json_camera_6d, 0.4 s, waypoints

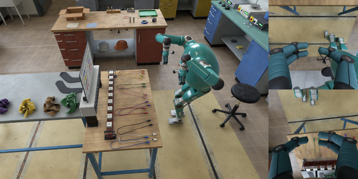R 300 -269 1700, 1 71 70, 2 70 -71, 24, tips 0 -21 129, 12 20 130, -12 20 130. L 382 -62 1420, 0 71 71, -2 -71 71, 24, tips 0 21 129, 12 -20 130, -12 -20 130. Base. Camera 1300, -1 -71 -70
{"right": {"position": [0.300, -0.269, 1.700], "rotation": [1.000, -0.019, 0.010, 0.021, 0.704, -0.710], "gripper": 0.024, "thumb": [0.000, -0.021, 0.129], "index": [0.012, 0.020, 0.130], "middle": [-0.012, 0.020, 0.130]}, "left": {"position": [0.382, -0.062, 1.420], "rotation": [-1.000, 0.017, -0.011, -0.020, -0.706, 0.708], "gripper": 0.024, "thumb": [0.000, 0.021, 0.129], "index": [0.012, -0.020, 0.130], "middle": [-0.012, -0.020, 0.130]}, "base": [0.000, 0.000, 0.000]}

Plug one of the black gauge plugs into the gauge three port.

{"right": {"position": [0.296, -0.270, 1.703], "rotation": [1.000, -0.022, 0.007, 0.020, 0.703, -0.711], "gripper": 0.023, "thumb": [0.000, -0.021, 0.129], "index": [0.012, 0.020, 0.130], "middle": [-0.012, 0.020, 0.130]}, "left": {"position": [0.378, -0.063, 1.421], "rotation": [-1.000, 0.020, -0.007, -0.019, -0.704, 0.710], "gripper": 0.024, "thumb": [0.000, 0.021, 0.129], "index": [0.012, -0.020, 0.130], "middle": [-0.012, -0.020, 0.130]}, "base": [0.087, -0.038, 0.025]}
